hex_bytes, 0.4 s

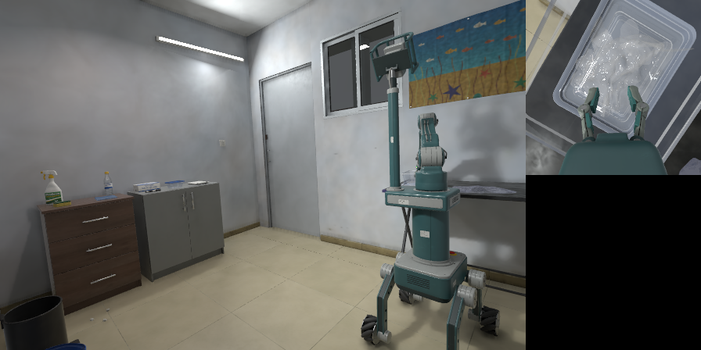R 1195 275 1991, 9 84 53, 99 -1 -16, 41. Base. Camera 1107, -1 9 100, 100 7 0

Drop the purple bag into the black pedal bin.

8F88704E07BE819851519800800800
